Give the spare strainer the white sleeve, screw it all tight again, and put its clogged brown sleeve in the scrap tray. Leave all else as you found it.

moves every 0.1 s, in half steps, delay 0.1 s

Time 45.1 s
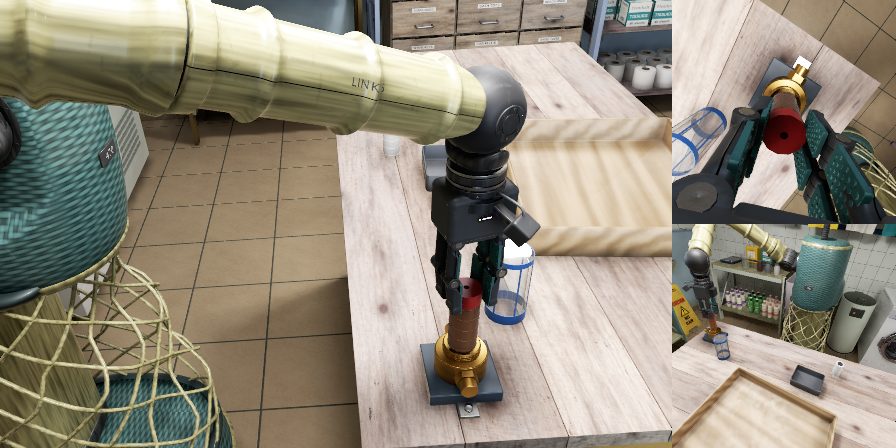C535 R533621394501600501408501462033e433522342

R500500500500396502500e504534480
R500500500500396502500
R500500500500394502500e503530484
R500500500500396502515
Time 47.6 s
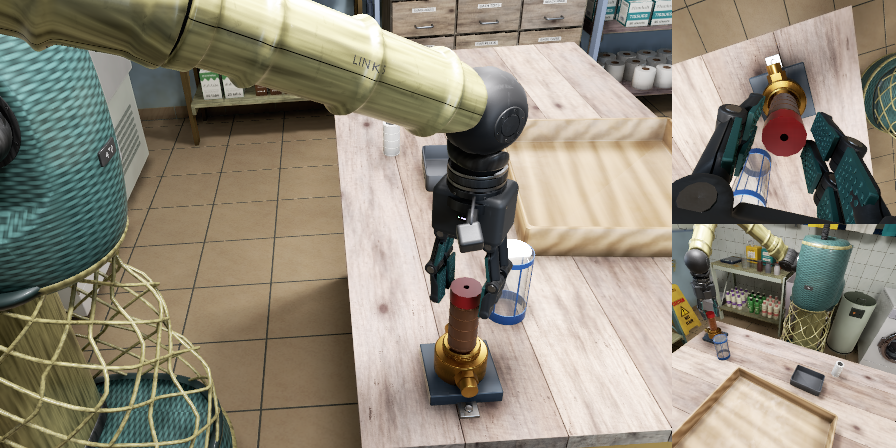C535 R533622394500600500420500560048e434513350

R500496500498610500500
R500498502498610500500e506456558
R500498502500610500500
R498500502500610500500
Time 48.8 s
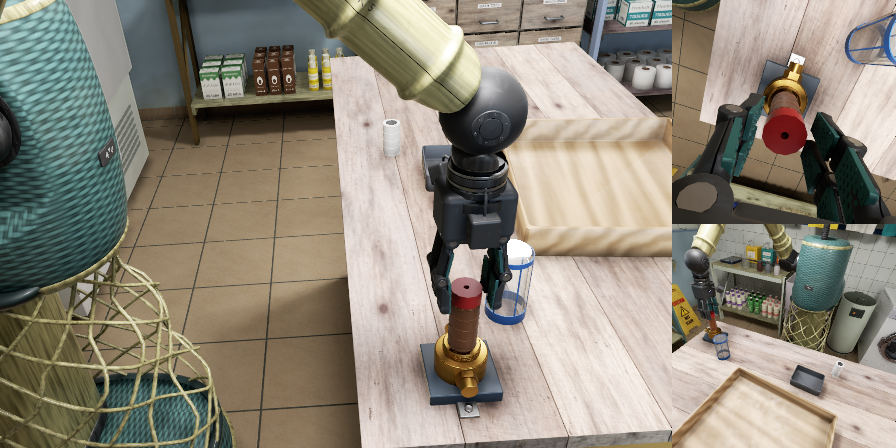C535 R533622394500600500600500498048e440489396

R500500500498608500500e517494586
R500500502498610500500
R500500502500610500500
R500498500500610500500e519508587
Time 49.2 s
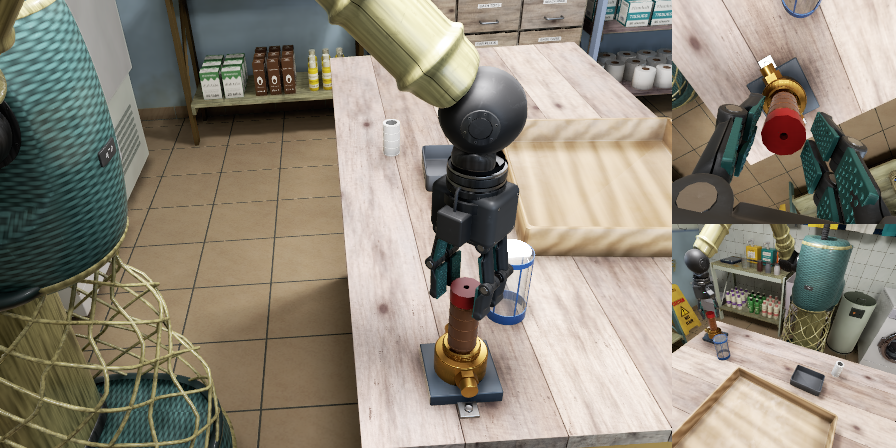C535 R533622394500600500566500425048e443487414

R500500500500608500474
R500500502498576500500
R500500502498532500500
R500498500500508500500
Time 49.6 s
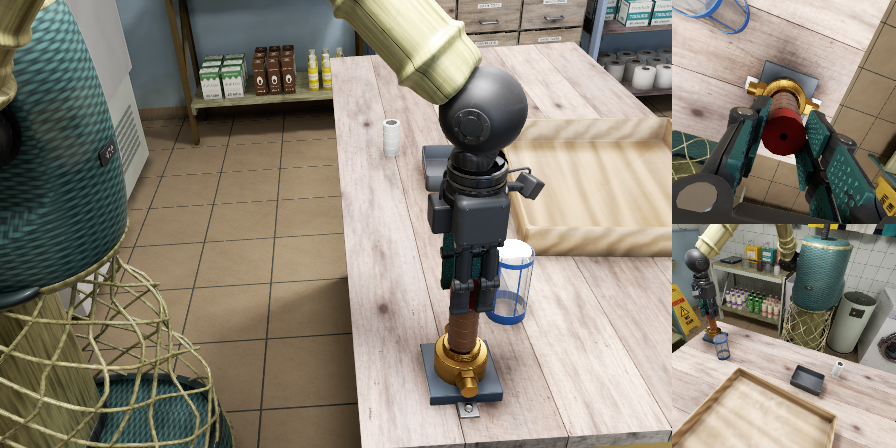C535 R533622394500600500506500400035e447490432

R500498502
hold
hold
R498498500500452500500e490490455
R498500500500406500500
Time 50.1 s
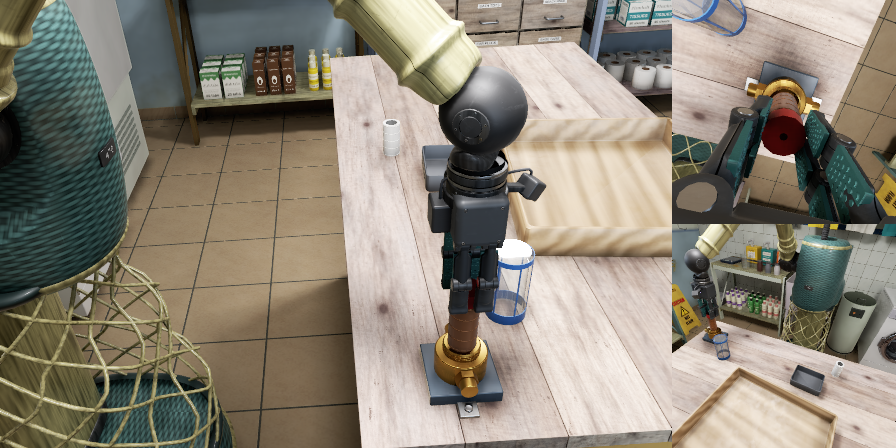C535 R533622394500600500505500400034e447490433

R500500502500390500500
R500500502500388500500e480494409
R500500500500388500500
R498500500500388500500
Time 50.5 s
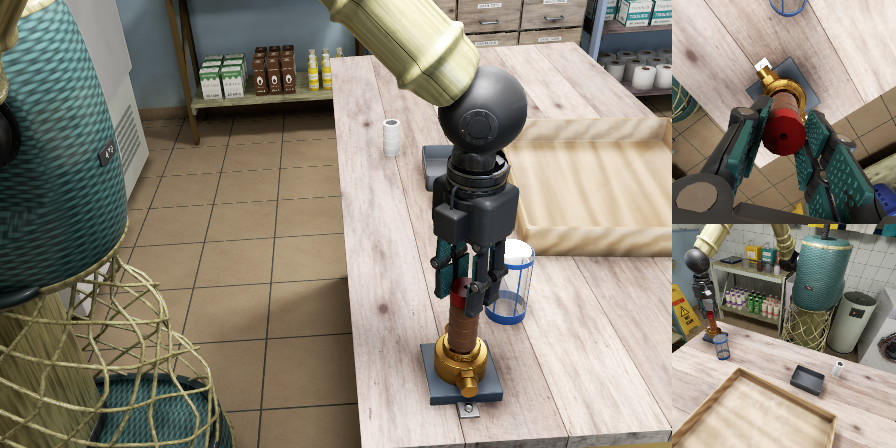C535 R533622394500600500572500431034e443487415

R498500500500388500500e483508405
R500500500500390502500
R500500500502390502500
R500500500502390502500e485524408
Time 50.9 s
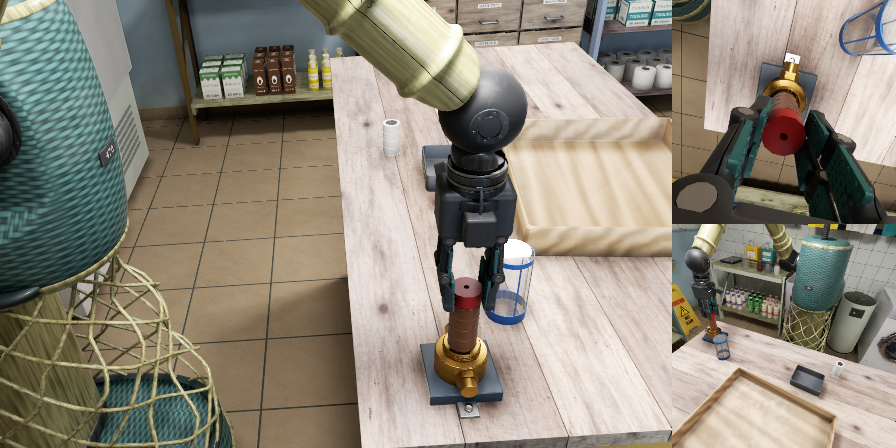C535 R533622394500600500600500508034e440489396

R500500498502390502500
R500500498502390502500
R500500498502390502500e489538417
R500500498502390502500
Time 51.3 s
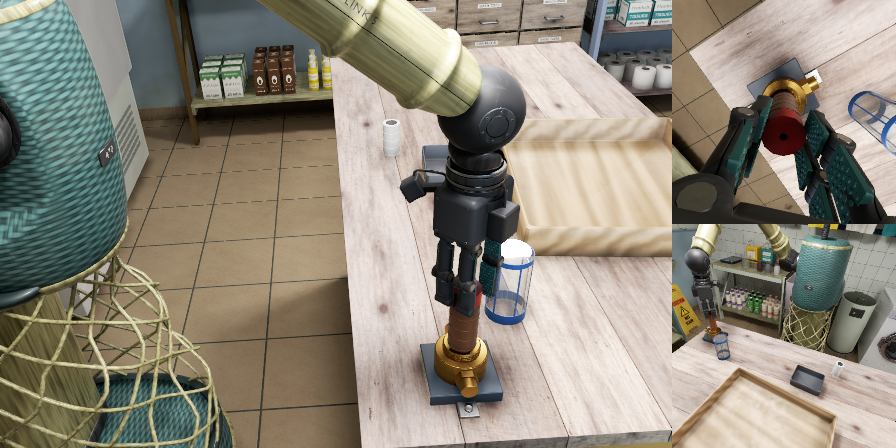C535 R533622394501600500561500580034e437494378

R500500498500390502500e494546424
R500500500500390502500
R500500500500390502500
R500500500500390502500e498548443
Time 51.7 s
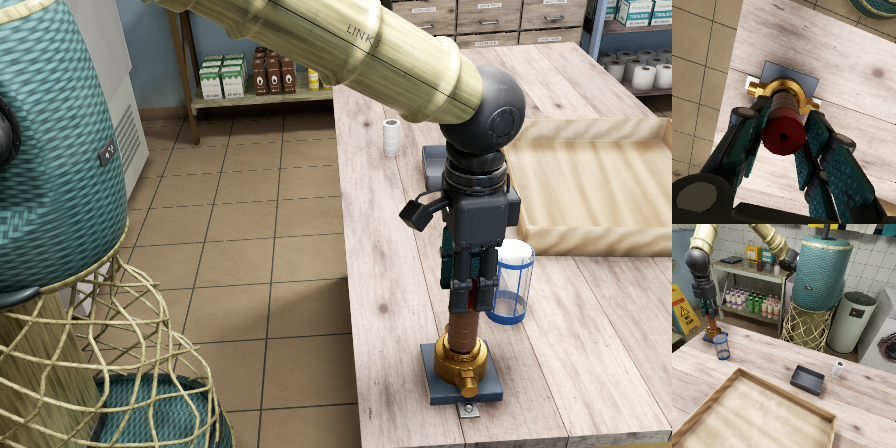C535 R533621394501600500481500598034e434503361

R500500500500390502500
R500500500500390502500e500548455
R500500500500390502500
R500500500500390502500e501544464
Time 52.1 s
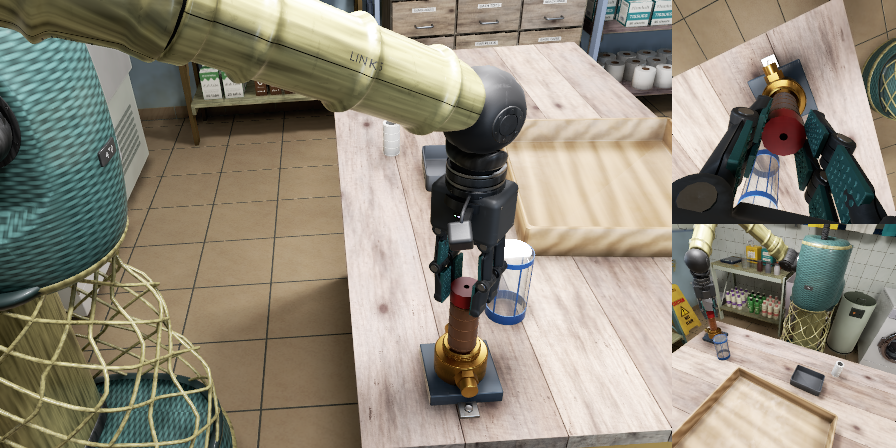C535 R533621394501600500415500552034e433513349

R500500500500390502500
R500500500500390502500e502540470
R500500500500392502500
R500500500500394502500e502536476
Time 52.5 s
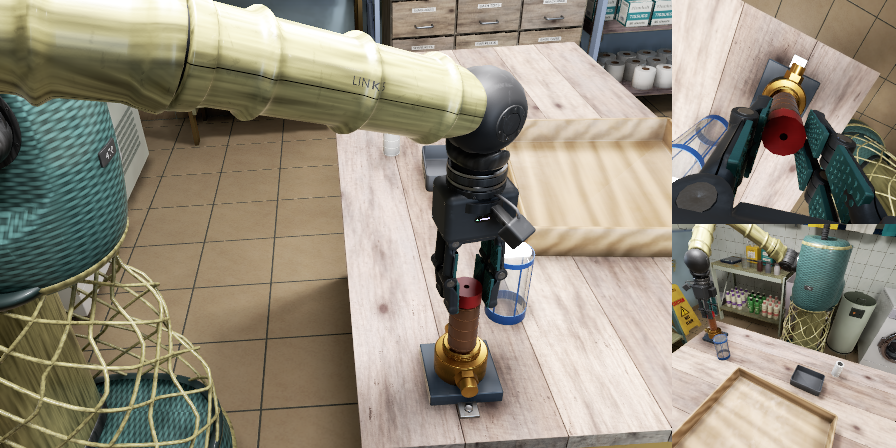C535 R533621394500600500404501472034e433522341

R500500502500396502500
R500500502500396502500
R500500502500394502500e501532482
R500500502500396502514
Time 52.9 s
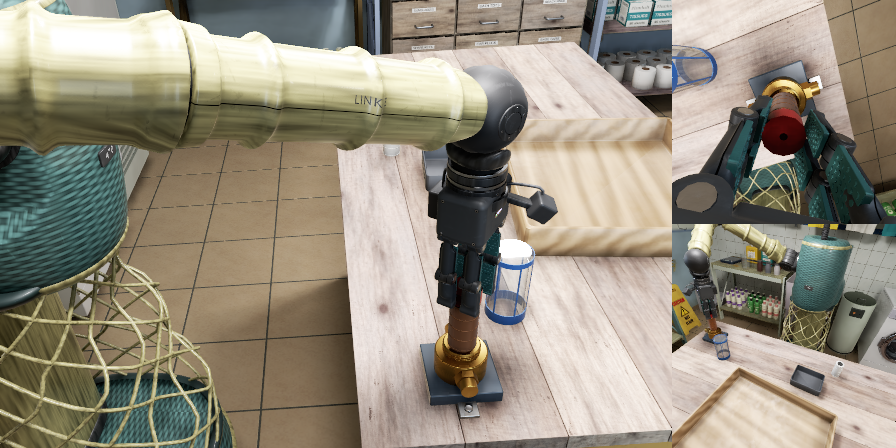C535 R533621394501600500453500412034e433529337

R500500500500426502500
R500500502500468500500
R499500506500492500500
hold
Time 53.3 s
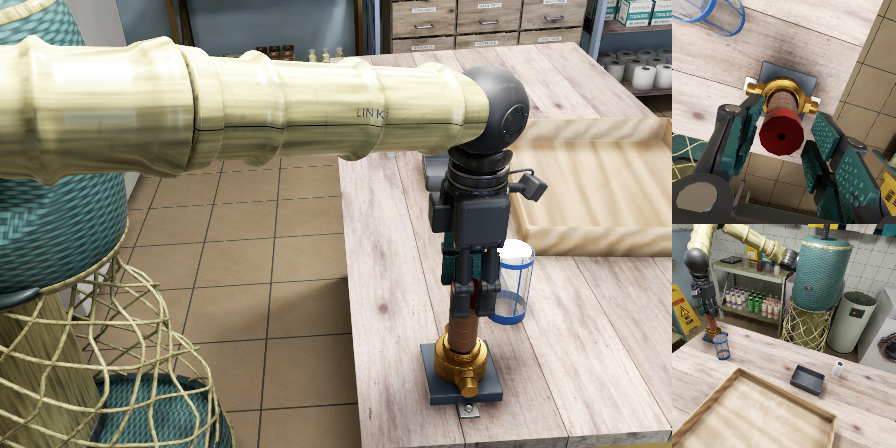C535 R533621394500600500505500400049e433534334

hold
R500500500
R498498498500502500500
R498498500500532500500
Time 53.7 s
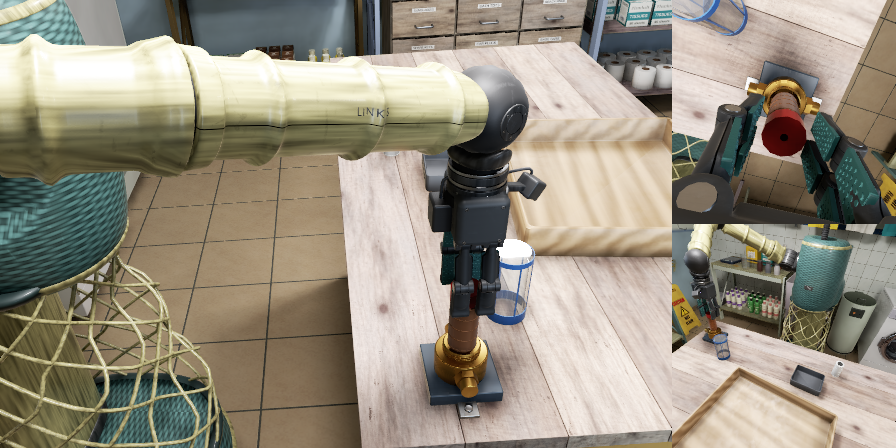C535 R533621394500600500505500400049e433534334

R500498502500574500500e501484508
R500498502498598500500
R500500502498604500500e501472518
R500498502500606500500
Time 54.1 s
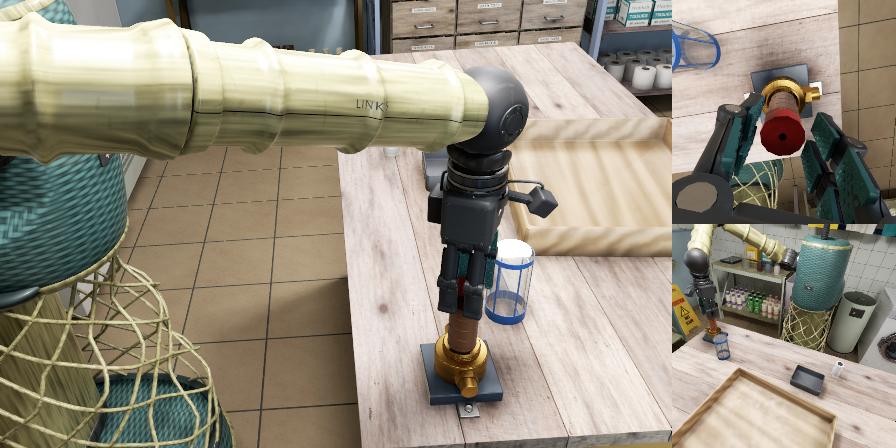C535 R533621394500600500451500413049e433530336

R500498500500606500500
R500498500498604500500e500466522
R500498502498604500500
R500500502500606500500
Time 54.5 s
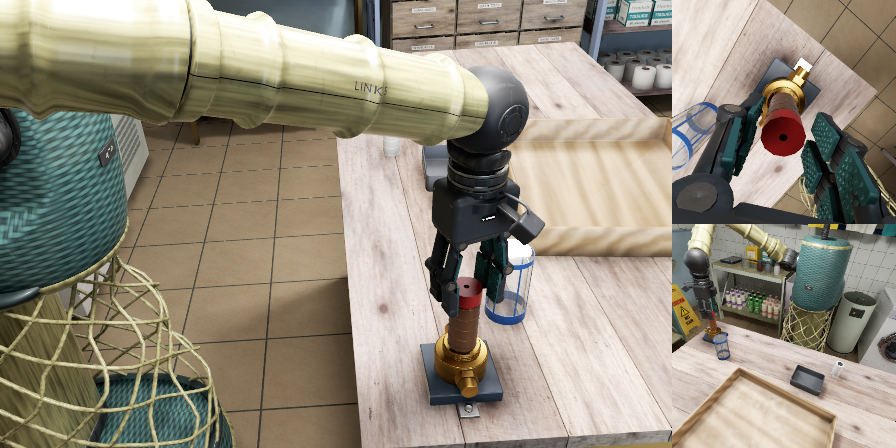C535 R533621394500600500404500474049e433523341

R500500502500608500500e502462533
R500498502498610500500
R500498500498610500500e503460539
R500498502498610500500
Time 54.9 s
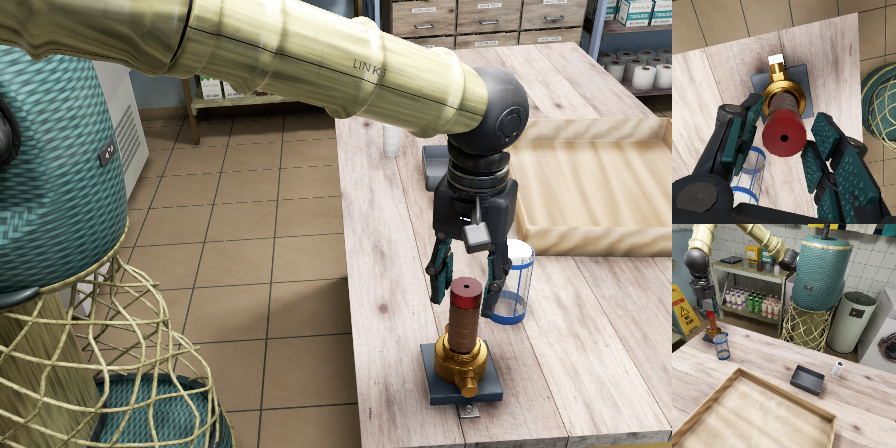C535 R533621394500600500421500561049e434512351

R498498502500610500500e503458547
R500498502500610500500
R500498500498610500500e506458558
R500498500498610500500
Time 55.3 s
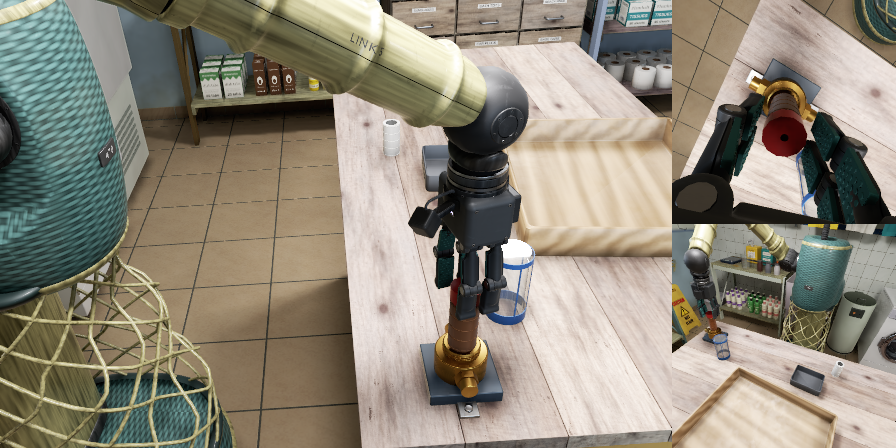C535 R533621394500600500482500598049e434505359

R500500502500610500500
R500498502500610500500e509460571
R500498502498610500500
R500498500498610500500e512466577
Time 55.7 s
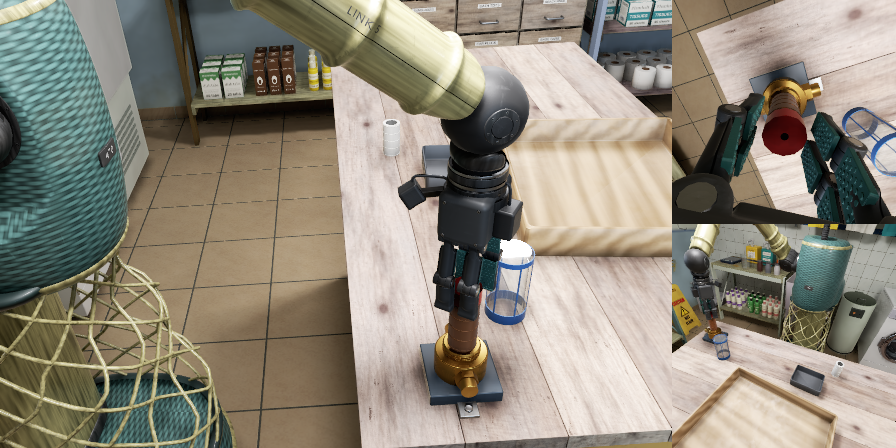C535 R533622394500600501561500579049e436496374

R500498502498610500500
R500500502500610500500
R500500502500610500500e513482582
R500500500498610500500
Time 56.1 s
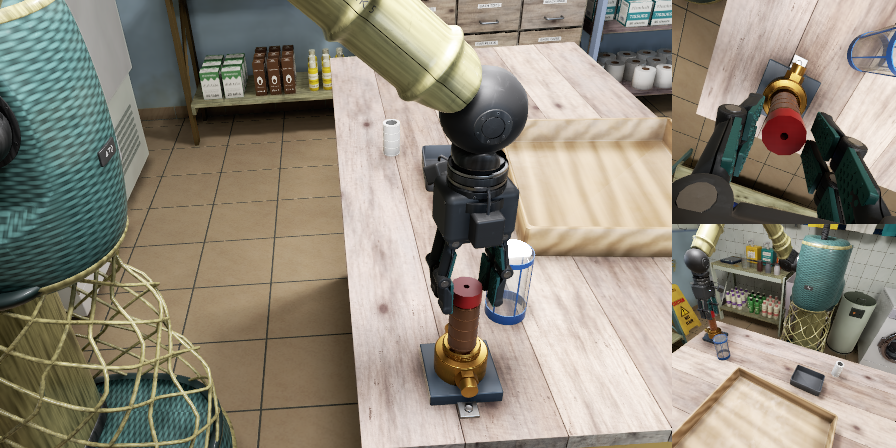C535 R533622394500600500600500497049e440489396

R500500500498610500500
R500498502500610500500e517494584
R500498502500610500500
R498500500498608500500
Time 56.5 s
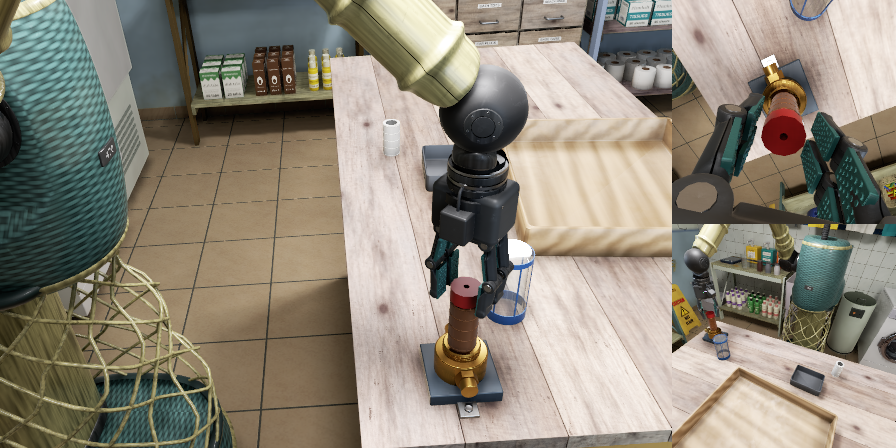C535 R533621394500600501572500430049e443487411

R500500500498608500500e519510587
R500498502500592500474
R500498500500550500500
R500500500500516500500
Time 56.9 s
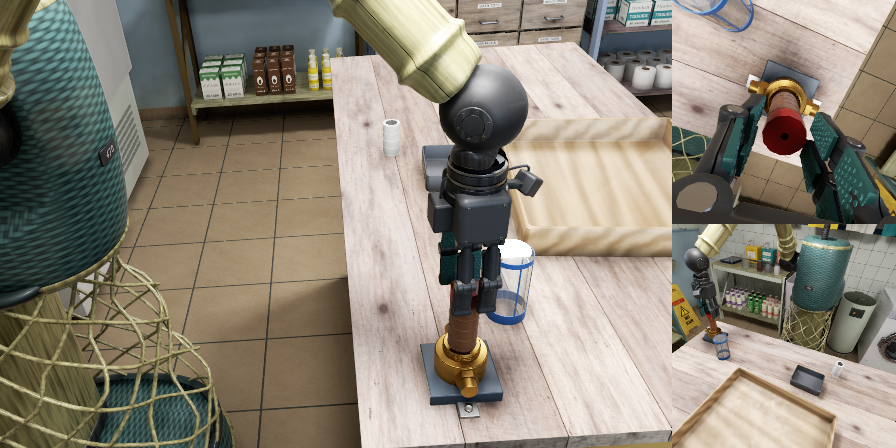C535 R533621394500600500508500400039e446489428

hold
hold
hold
hold
R500500502500452500500
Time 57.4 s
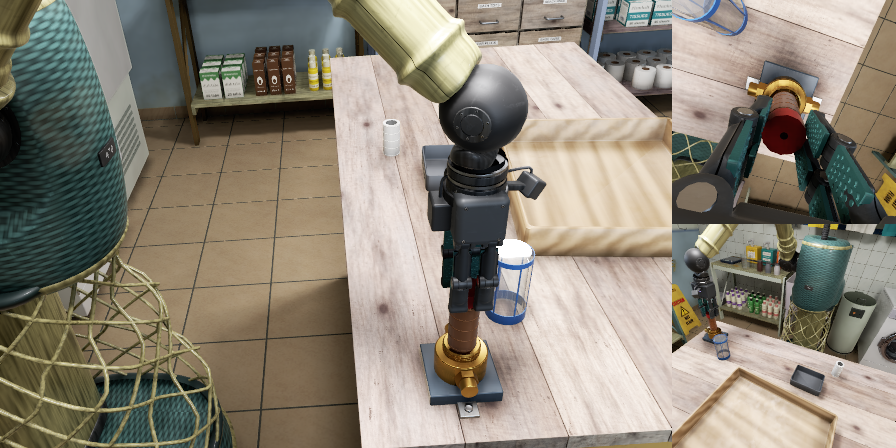C535 R533621394500600500505500400035e447489430

R500500500500406500500e482488423
R500498500500390500500
R500498500500390500500
R500498500500390500500e481498407
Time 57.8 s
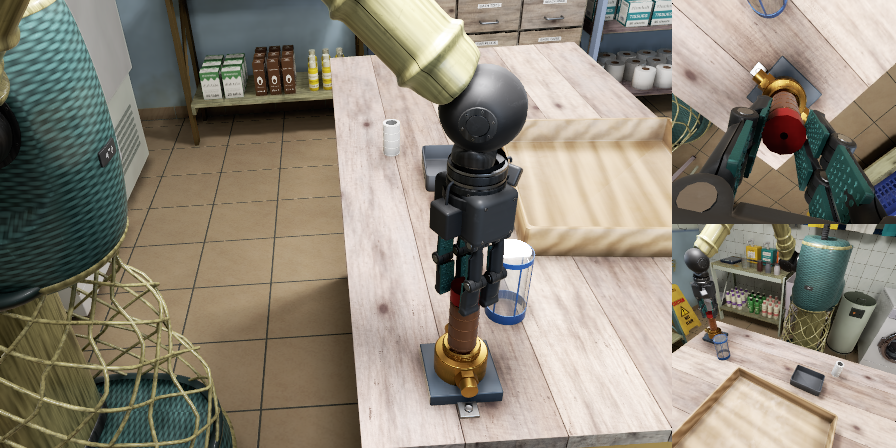C535 R533621394500600500557500418035e444488418

R500498500500390500500
R500498500500388500500
R500500500500390500500e485516408
R500500500502390502500
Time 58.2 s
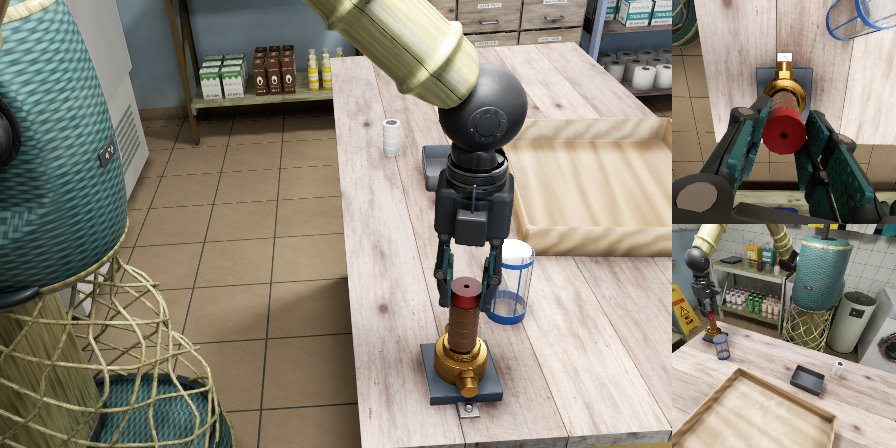C535 R533621394500600500599500487035e440488399

R500500500500390502500
R500500500500390502500e487530414
R500500500500390502500
R500500500500390502500
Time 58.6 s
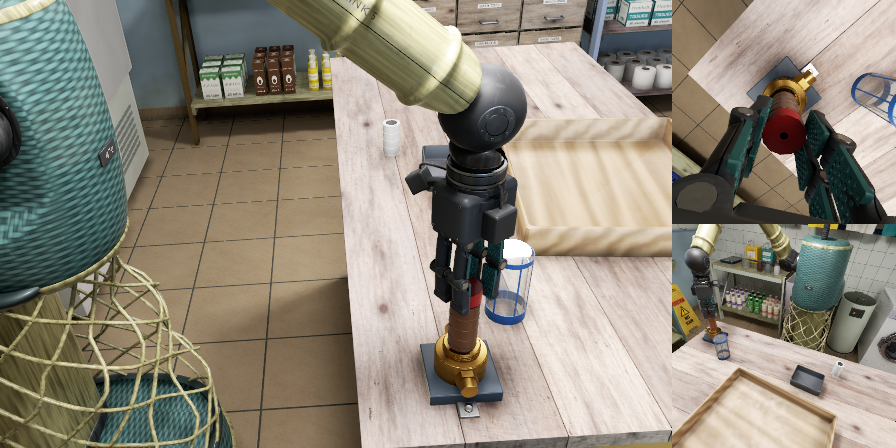C535 R533621394501600500576500565035e437493379

R500500500500390502500e493542428
R500500500500390502500
R500500500500390502500
R500500500500390502500e497546440
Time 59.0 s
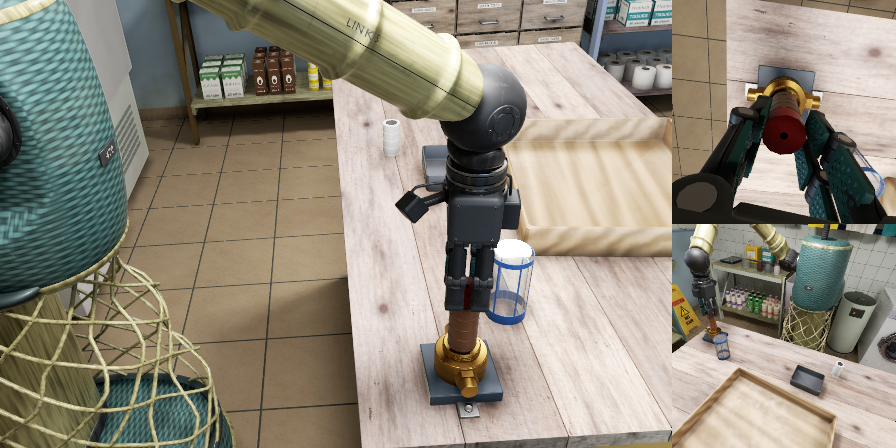C535 R533621394501600500502500600035e434502363

R500500500500390502500
R500500500500390502500e499546451
R500500500500390502500
R500500500500390502500e499544459
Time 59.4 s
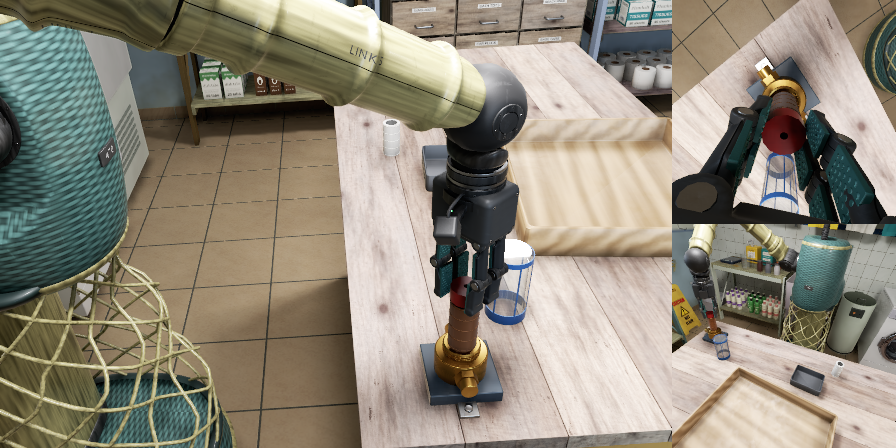C535 R533621394501600500421500561035e433514349

R500500500500390502500
R500500500500392502500e502540470
R500500500500394502500
R500500500500396502500e501536474
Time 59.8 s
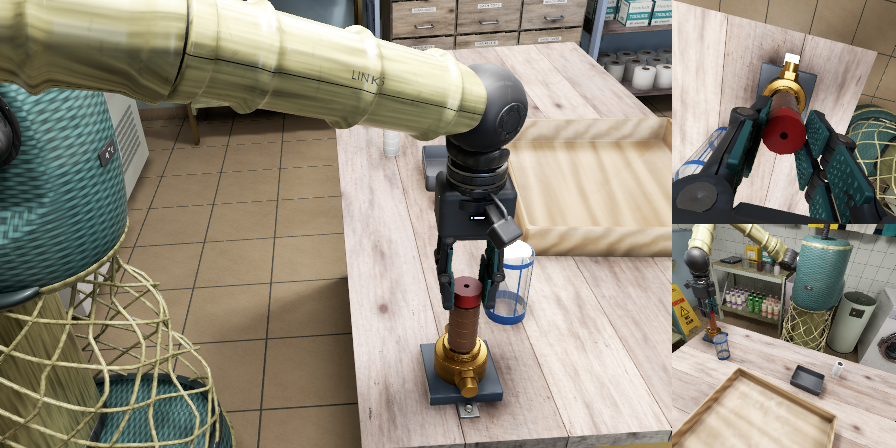C535 R533621394500600500400501493035e433521343

R500500500500396502500
R500500500500394502500e502532480
R500498500500394500500
R500498500500396500500e501528484
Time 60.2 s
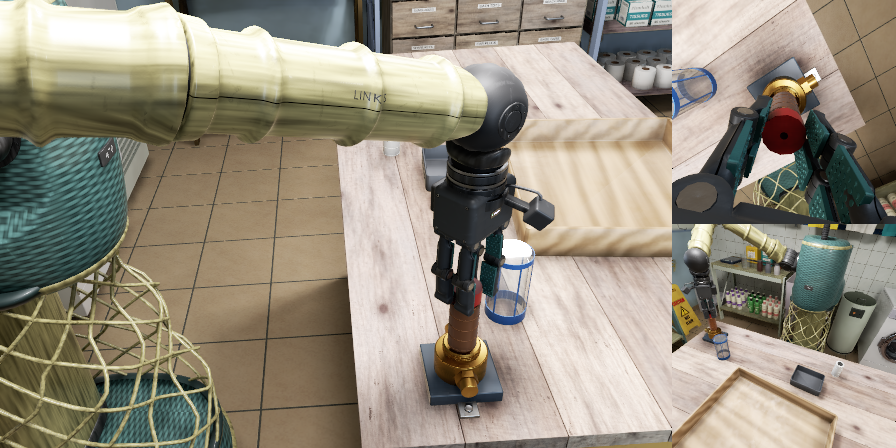C535 R533621394500600501443501418035e433530336

R500498500500396502514
R500498500500422500500e502522488
R500500502500464500500
R497502504500490500500
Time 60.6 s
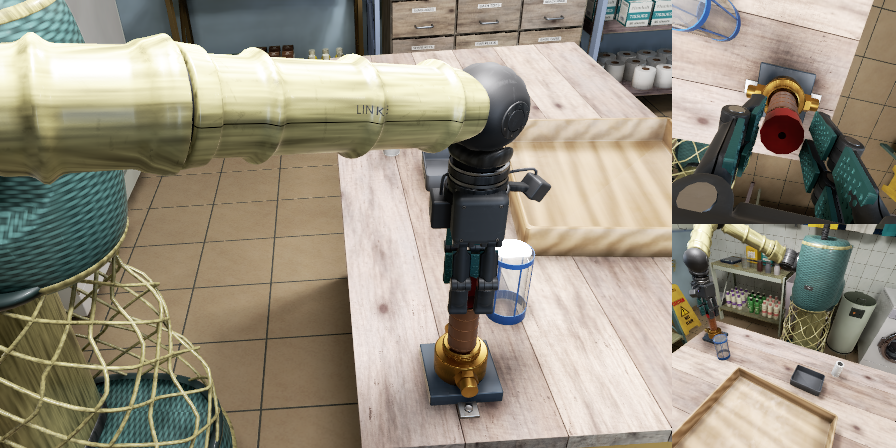C535 R533620393500600500501500400050e433534334

R501500506
hold
hold
hold
